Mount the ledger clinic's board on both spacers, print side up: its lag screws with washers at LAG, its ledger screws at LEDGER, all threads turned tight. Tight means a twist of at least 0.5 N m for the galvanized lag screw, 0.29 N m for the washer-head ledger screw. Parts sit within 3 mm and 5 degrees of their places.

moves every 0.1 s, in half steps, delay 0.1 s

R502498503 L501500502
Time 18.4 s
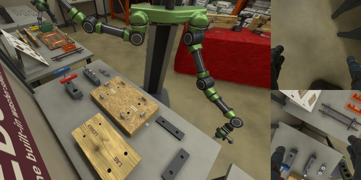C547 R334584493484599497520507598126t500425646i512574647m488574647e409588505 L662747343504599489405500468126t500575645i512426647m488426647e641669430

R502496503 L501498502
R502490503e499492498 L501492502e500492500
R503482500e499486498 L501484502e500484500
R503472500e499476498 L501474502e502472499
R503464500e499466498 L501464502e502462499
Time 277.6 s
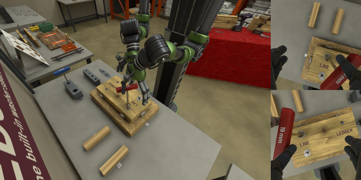C547 R486608373472595488443494582102t500449649i512568647m488568646e508584473 L495607341489595472416506555105t500554649i512432647m488432647e574584403

Rt500465488 Lt500534486
Rt500465487 Lt500531486
Rt500468486 Lt500526487
Rt500471487
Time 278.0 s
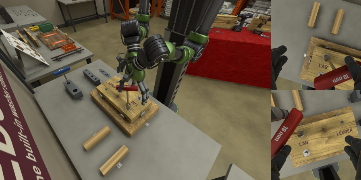C547 R486608373472595489442492581115t500436647i512568647m488568646e508584473 L494607341489595472416506554124t500573644i512432647m488432647e574584404

Rt500474487 Lt500514492
L500500514t500508495
Rt500482491 Lt500504497
Rt500486493 Lt500501499
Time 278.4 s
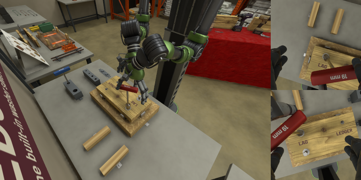C547 R487608373472596490441492580126t500423642i512568647m488568646e508583473 L494607342489595471416507554126t500583640i512432647m488432647e574584404

Rt500488494 Lt500499501
Rt500491496 Lt500497502
R496488499t500493497 L508496503t500496502
R479476518t500495498 L526484480t500495502
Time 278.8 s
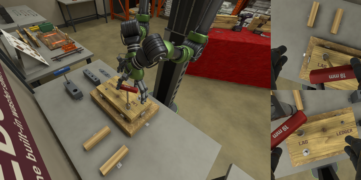C547 R487608373472596489441492580126t500421642i512568647m488568646e508583472 L493607343489595472416506554126t500580641i512432647m488432647e574584404

R456462535t500497498 L548470464t500494503
R432452539t500501500 L571456461t500493503
R419452526t500505502 L582452478t500494502
R418462493t500510504 L582462512
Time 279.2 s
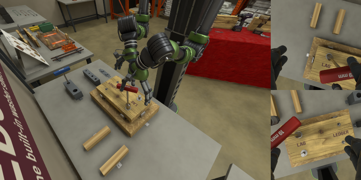C547 R482604376472595488441493581126t500418640i512568647m488568646e507584474 L499604339489595472417506555124t500574644i512432647m488432647e574584402

R431476458t500510504 L567478549
R467496420t500508503 L534498587
R495516407t500505502 L505518599
R511540428 L492542578
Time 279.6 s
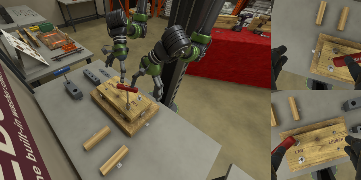C547 R471600372472595488442493581122t500428645i512568647m488568646e502581467 L509600343488595472417506556120t500570645i512432647m488432647e580585407

R506552466 L498554538
R493542510 L513544496
R485526539 L517524466
R488510559 L513510448
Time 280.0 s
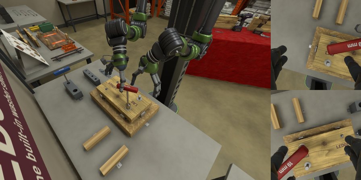C547 R471606364472595489442493581120t500431646i512568647m488568646e502579462 L509606351489595472417507556120t500570645i512432647m488432647e585587414

R499502565 L501502441
R518502567 L484498438t500498501
R537502564t500508502 L464496437t500494503
R556504554t500510503 L445496447t500492503
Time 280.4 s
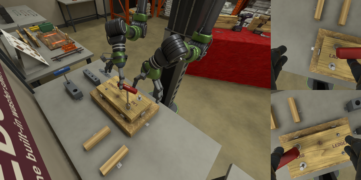C547 R470607371471595488444494583126t500423643i512568647m488568646e503582469 L511608344488596474419506559125t500575643i512432647m488432647e583586410

R570506540t500511503 L431496461t500492503
R576508521t500508503 L422498481
R578510499 L424496505t500507499
R572508477t500495499 L433496529t500514497
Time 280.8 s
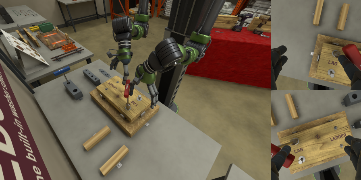C547 R476606377471595488446495584111t500440647i512568647m488568646e506584475 L503608338489596474420507559106t500556649i512432647m488432647e577584403

R563506464t500489497 L447496543t500519496
R544504465t500482496 L461500541t500525494
Rt500474494 Lt500531491
Rt500468493 Lt500536489
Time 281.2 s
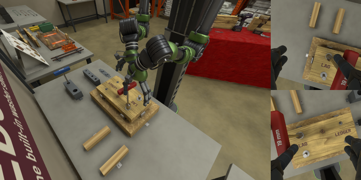C547 R485607374472595488444494583097t500454649i512568647m488568646e508584474 L496607341488595472417506556098t500548650i512432647m488432647e574584403

Rt500466491 Lt500536487
R507500493t500464489 Lt500535486
Rt500462487 Lt500535485
Rt500464485 Lt500532486
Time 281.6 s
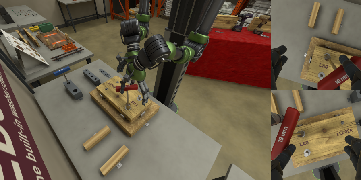C547 R486608373472595489442493581106t500444649i512568647m488568646e508584473 L495607341489595472416506554113t500562647i512432647m488432647e574584404

Rt500468485 Lt500525488
Rt500473486 Lt500517491
Lt500509495
Rt500483491 Lt500504498
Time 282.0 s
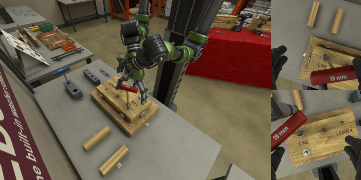C547 R487608373472596490441492580126t500423643i512568647m488568646e508583473 L493608342489595472416506554126t500585639i512432647m488432647e574584404

Rt500487493 Lt500500499
Rt500491495 Lt500497501
Rt500494497 Lt500495502
Rt500496498 Lt500493503
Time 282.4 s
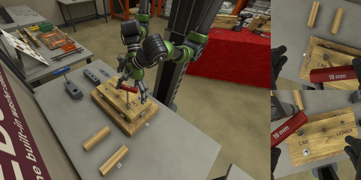C547 R487608373472596489441492580126t500419640i512568647m488568646e508583472 L493607343489595472416506554126t500583639i512432647m488432647e574584404

R489486506t500498499 L514494494t500492504
R470472527t500500501 L533480473t500491504
R447458540t500502501 L556464460t500491504
R429452542t500505502 L571452461t500493503
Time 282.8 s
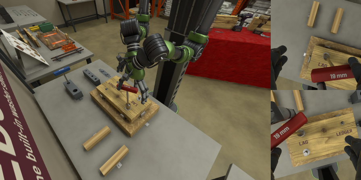C547 R486607373472595489441492580126t500419641i512568647m488568646e508583473 L495607342489595472417506555126t500575643i512432647m488432647e574584404

R422456520t500509503 L579454487t500496501
R422466489t500509503 L579466518
R441482451t500507503 L560484556
R473502415 L530502591
